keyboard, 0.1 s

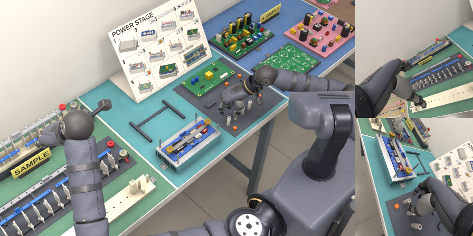R 205 1272 1137, 0 100 0, -99 0 12, 14, tips 15 27 124, 15 67 125, 6 44 75, -10 40 66, -22 39 60. L -287 980 741, 0 100 0, 77 0 -64, 96, tips 15 12 123, 21 -106 124, 4 -106 125, -13 -107 122, -28 -104 102. Base. Camera 1333, 1 75 66, 100 -1 0

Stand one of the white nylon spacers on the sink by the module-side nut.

R> f6
